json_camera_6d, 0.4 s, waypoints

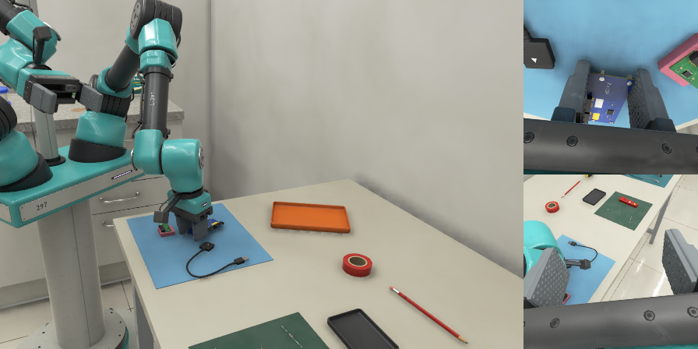R -358 -138 813, 82 45 -36, -47 15 -87, 94. L -164 133 1019, 3 89 45, -79 -25 56, 40. Camera 523, 4 -93 -37
{"right": {"position": [-0.358, -0.138, 0.813], "rotation": [0.333, -0.880, -0.338, -0.472, 0.155, -0.868], "gripper": 0.094}, "left": {"position": [-0.164, 0.133, 1.019], "rotation": [-0.610, 0.372, -0.700, -0.792, -0.253, 0.556], "gripper": 0.040}}

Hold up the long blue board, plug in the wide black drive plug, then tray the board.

{"right": {"position": [-0.358, -0.138, 0.813], "rotation": [0.333, -0.880, -0.338, -0.472, 0.155, -0.868], "gripper": 0.094}, "left": {"position": [-0.164, 0.131, 1.018], "rotation": [-0.609, 0.373, -0.701, -0.793, -0.252, 0.555], "gripper": 0.000}}
